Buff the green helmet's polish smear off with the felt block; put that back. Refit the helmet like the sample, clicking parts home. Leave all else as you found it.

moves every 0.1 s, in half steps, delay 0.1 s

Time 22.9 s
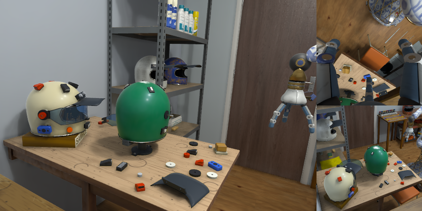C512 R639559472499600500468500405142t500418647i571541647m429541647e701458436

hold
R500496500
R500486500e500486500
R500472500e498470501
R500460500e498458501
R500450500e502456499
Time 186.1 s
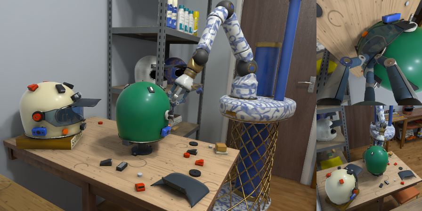C512 R520551509452587490418452470000t500491645i505505646m495506646e583435557

R496498497499500503500t500514493i483488487m518487486
Rt500510496i488491492m513490491
Rt500506498i493494496m507493495
Rt500505498i494495496m506494496
R496498497
R496500495
R494500492
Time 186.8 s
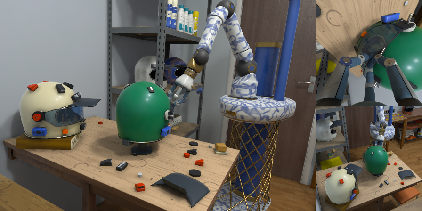C512 R520550508451587490418451470002t500489646i506506647m494506647e583435557

R492500488
R490500485
R490500483
R490502483
R490502483
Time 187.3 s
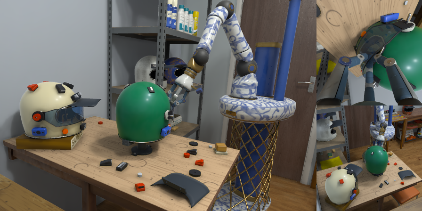C512 R520550508451587491418451470003t500487647i506504646m493504647e583435556

hold
hold
R491504486
R493504490
R494504496
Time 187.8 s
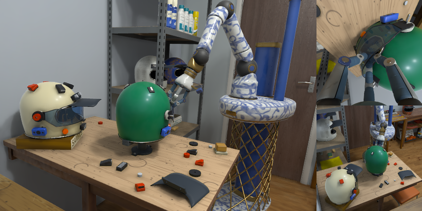C512 R520550507451587491418451470003t500486647i506503646m493503647e583435556

R497504499
R498504501
R498502501
R498502501i494495496
hold
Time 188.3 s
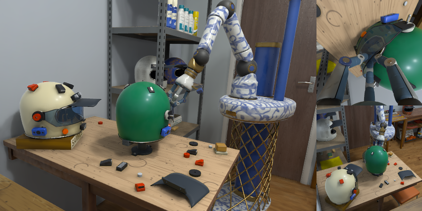C512 R520550508451587490419450470002t500488647i507505647m494505647e584435556

hold
Rt500506498i495495497m505495496
R498500501t500502499i500498498m500498498
R500500500500498500500t500497500i505501500m494501500
R501500502t500496500i507502500m492502500
R501498502t500495500i507502500m491502500
R501494502i506502500m492501500
R503484501t500499500i505501500m494501500
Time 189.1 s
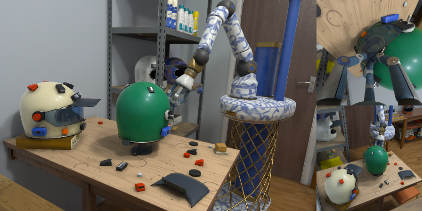C512 R520550508451587489419450469013t500485647i512508646m489508646e584434557

R504474503i501500500
R505466502m499500500
R505464502i498499500m502499500
R504476500m503499500
hold
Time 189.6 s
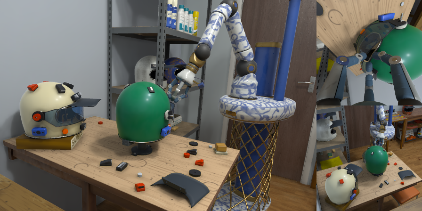C512 R521543509451587489419450469019t500484647i515508646m483509647e589431559

R500500500
hold
hold
R510506506498500496500t500494500i505503500m495503500
R521516512497500493500t500489500i510506500m490506500
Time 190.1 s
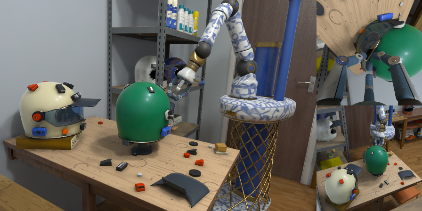C512 R522542509451587489419451469016t500484647i514508646m486508646e590431560

R539534517491498486500t500484500i514509500m486508500
R555554518490500478500t500487500i513508500m488507500
R557572513491504471500m492505500
R552586506493510468500
R544592504500516467500
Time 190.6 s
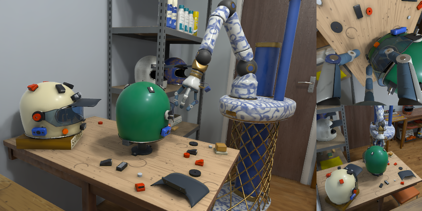C512 R534556512467593483411464474052t500466647i530517646m471517646e587432562

R540594505504520467500
R540594514510522471500e429558476
R539592521512522474500e441556468
R541586525512522479500
R536576529511520481500
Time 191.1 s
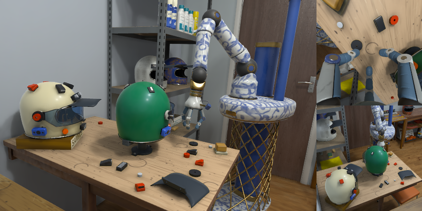C512 R546581516491599493401491491054t500465647i531518646m470517646e568447557

R527556525507514488500
R518534516506508493500
R511514508
R504504503
hold
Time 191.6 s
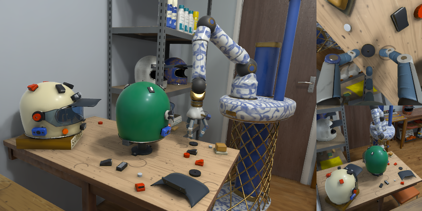C512 R551592521499600499400499500054t500465647i531518646m470517646e561455553

hold
hold
R501508502
R501520502
R501534502
R502542504
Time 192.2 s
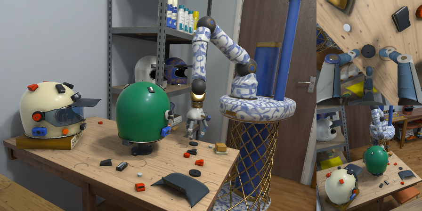C512 R551594521499600499400499500054t500465647i531518646m470517647e560457551

R501538502
R500528500e498518472
R501518502e499512480
R500508500e501506488
R500506500e500504491
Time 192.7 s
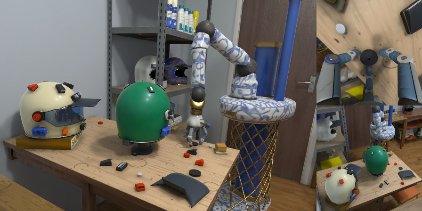C512 R552603521499600499400499500054t500466646i531518646m470518646e558462544

Re499504494
Ri500500501
Rt500499501i499499501
Rt500502501m501499501
R500504500499500498500t500508500i494496500m506496500
R500502500t500505500i491494500m509495500
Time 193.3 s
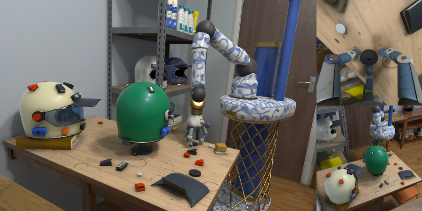C512 R552603521499600499400499500054t500466647i531518646m470518646e558462544

Rt500506500i496497500m506496500
R501502497t500505500i496498500
Rt500504499i496498499m504498499
Rt500509496i488493495m512493495
Rt500514494i481489491m519489491
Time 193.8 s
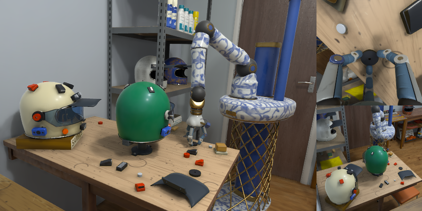C512 R552602521500600499400500500042t500473647i525515647m474515647e558462545

Rt500514494i481488491m520489491
R500498500m519489492
R500490500i482489492
R500472500m518490492
R501454502t500511496i485492494m515492494
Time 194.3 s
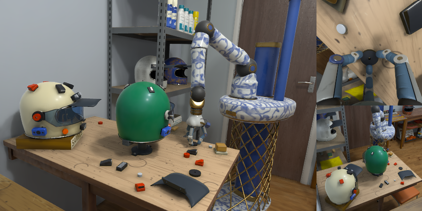C512 R552602521500600499400500500038t500474646i524513646m476514646e558462546

R501454502t500506498i491495497m509495497
R500466500t500503499i494497498m505497498
R500482500
R502494499e505494497
Rt500506498i492496497m508496497e506496493
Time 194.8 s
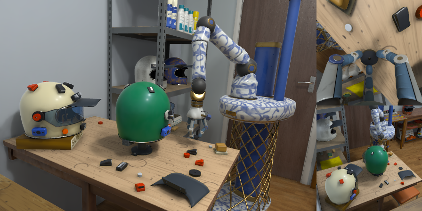C512 R552593521500600499400500500040t500473646i524514646m475514646e560456554

Rt500507498i491495497m510496497
Rt500508497i490495496m511495496
R497498499501500502500t500509497i489494496m512495496
R495488494503500507500i488493495m513494496
R490474487509500514500t500510497i487492495m513493495
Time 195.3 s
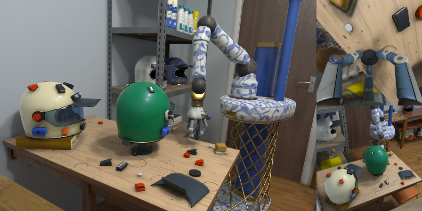C512 R552592521499600499400499500039t500473646i524514646m475515646e561455552

R481454474519500526500
R474436455527500538500
R474430435530500545500t500506498i491495497m509495497
R475436423531498547500t500503499i494497498m506497498
R476442416530498550500
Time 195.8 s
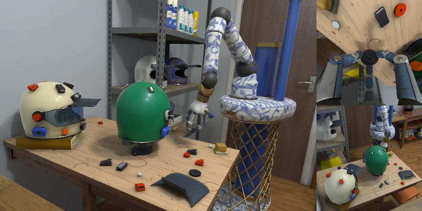C512 R546580512474595516403474498039t500474646i524513646m476515646e576447535

R479450410529498551500t500504499i495498499m504497499
R480458407529498552500t500505499i495497499m504497499
R484470425525498543500t500499501i502501502m498500502
R493486461t500496502i506503503m495502503
R498496490503500507500
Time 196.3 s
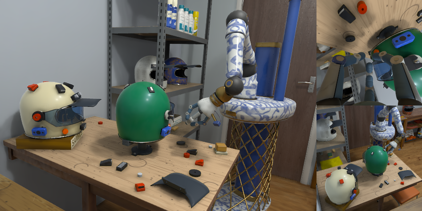C512 R540567491439569537422439485022t500480645i515509644m484510644e588456513

Ri503502501
hold
hold
hold
hold
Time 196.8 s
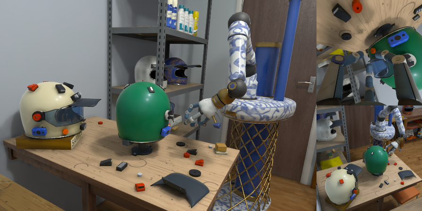C512 R540566490436567539424437484032t500476647i521512647m479512647e589458511

hold
R505500506497500495500t500494500i505502500m496503500
R510502515494498487500t500489500i509505500m491506500
R514510533488498475500
R512518549482496462500m494503500
R502528565479498455500
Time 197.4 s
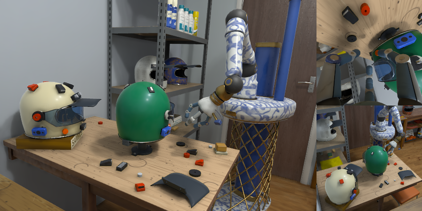C512 R542568494445577533417446487051t500466647i529516647m471517647e587454516

R490540576476500454500i501501500
R478552579473502453500
R472562575471504454500
R471568565471506458500
R473568550473506462500
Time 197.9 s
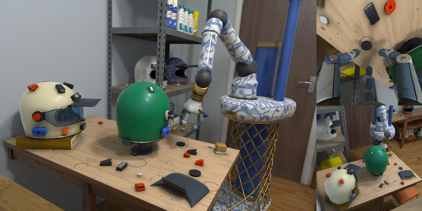C512 R538581513481597513402482496054t500465647i530518647m470517647e571450539

R482556533478506473500
R491536518485504483500
R496516506
R499504503
hold
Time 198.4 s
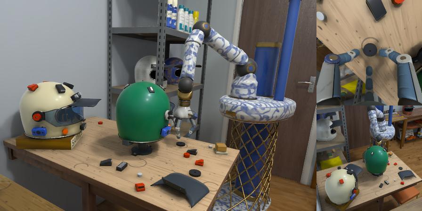C512 R535592518499600499400499501054t500465647i530518647m470517647e556461558

R500500500
hold
hold
hold
R499508498
R497520499
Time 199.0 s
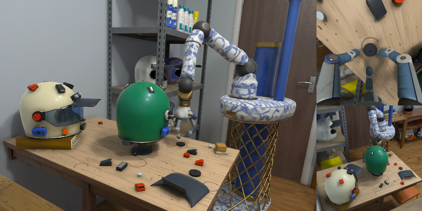C512 R535592519499600499400499501054t500465647i530518647m470517647e556461558

R496534497
R496542495497500499500
R496540497
R498532501
R499518498
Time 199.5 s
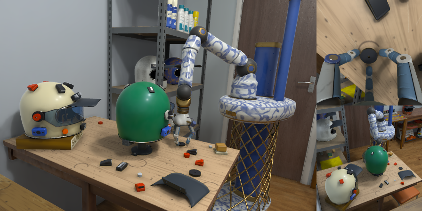C512 R534601518500600499400500501054t500465647i530518647m470517647e552468556

R500508500
hold
hold
Rt500505500i495497500m505498500
R502504499t500510500i491495500m509495500
Rt500505499i493496498m507497499
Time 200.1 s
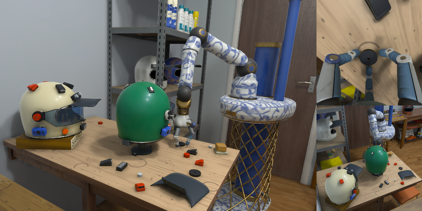C512 R534602518499600499400499501051t500467647i529517647m470517646e552469554

Rt500511496i486492494m514492495
Rt500515494i481489491m519489492
R500502500
hold
Ri483491493
R500498500
R500490500
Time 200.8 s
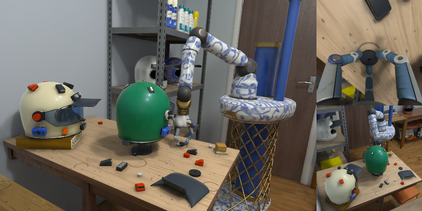C512 R534603518499600499400499501039t500473645i523513645m475514645e552469555

R500472500e512476506
R501454502
R503454501t500510497i487493495m513492495
R500464500t500505499i493496498m507495498
R498480501t500501501i499499501m501500501
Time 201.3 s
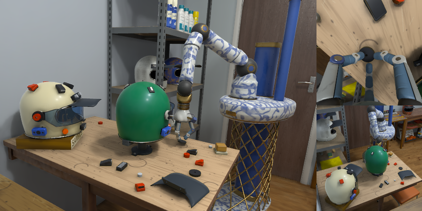C512 R535595518499600498400499501017t500482643i513508642m486508642e555463557

Rt500494504i509505505m492505505
R500500500t500495503
Rm494504503
hold
hold
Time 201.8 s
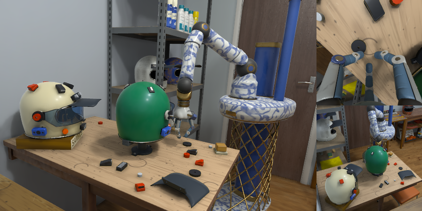C512 R535592518499600498400500500031t500476647i520512646m480511646e555462558

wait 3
R501498502t500496500i504502500m496502500
R504498503t500490500i509505500m492505500
R504498503t500490500i509505500m491505500
R504498503
hold
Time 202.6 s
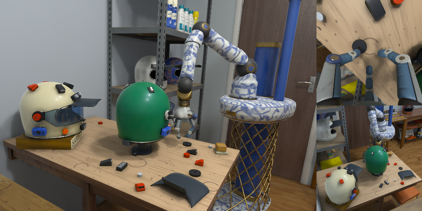C512 R535592518499600498400499501050t500466647i528517646m472517647e556461559

R501500502
R501500502
hold
hold
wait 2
R506500499503500501500
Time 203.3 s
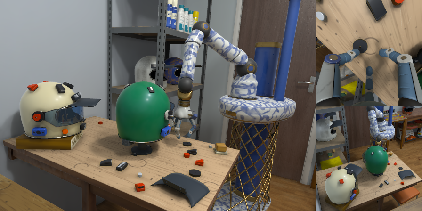C512 R535592519500600498400500501054t500465647i530518646m469518647e556461559

R515500499
R526500499
R533500500
R529500501
R523502502
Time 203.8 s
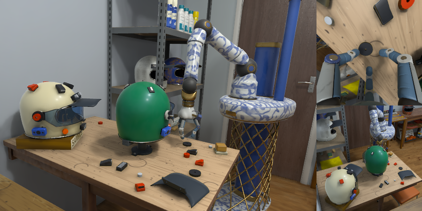C512 R541592519499600500400499501054t500465647i530518646m469518647e558459556

hold
hold
hold
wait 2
R500508500
R500518500
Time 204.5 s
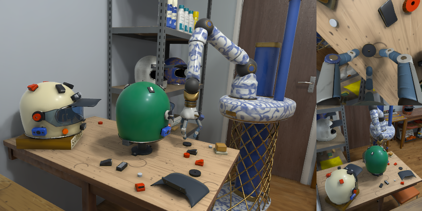C512 R543593519499600500400499501054t500465647i530518646m469518647e558458554

R500532500
R500542500
R500538500
R500526500498498501500
R501516502
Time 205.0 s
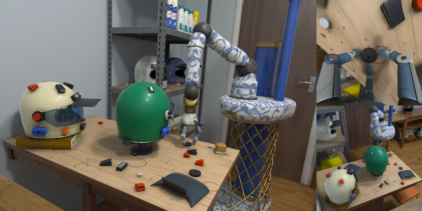C512 R543601519499600500400499500054t500465647i530518646m469518647e556464550

R500508500
R500506500
hold
hold
R502504499t500505500i496498500m504498500
Rt500511500i491495500m509495500
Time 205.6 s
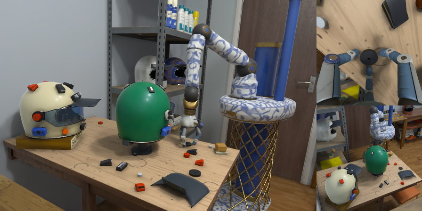C512 R543603519499600499400499500054t500465647i530518646m469518646e555465549

Rt500504499i496498499m504497499
Rt500510497i489493496m512493496
R497502499t500515494i483490492m518490492
Rt500515495i482490493m518490493
Ri483491493
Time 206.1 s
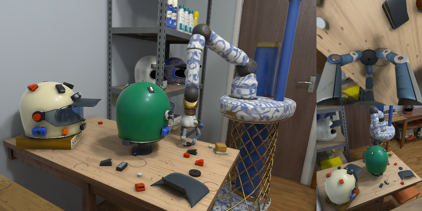C512 R543603519499600499400499500039t500472645i523513645m476514645e555466549

hold
R500498500
R500490500
R501472502
R501454502t500512496i486492494m515491494e517466521
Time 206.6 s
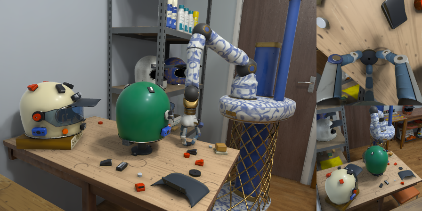C512 R543601519499600499400499500038t500472646i523513645m477514645e555465550

R500454500t500508498i491494497m510494496
R502466499t500506498i492495497m508495497
R500480500t500507498i492495497m508495497
Rt500505499i495497499m505497499
Rt500496503i506504504m494504504
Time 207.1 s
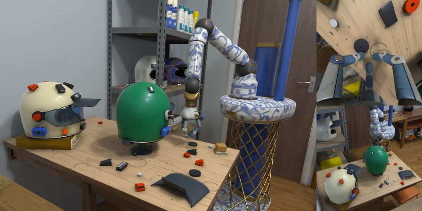C512 R543592519499600499400499500020t500480643i514508642m485508642e559458554

hold
hold
hold
hold
hold
R498500501500502500500t500494500i506503500m495503500
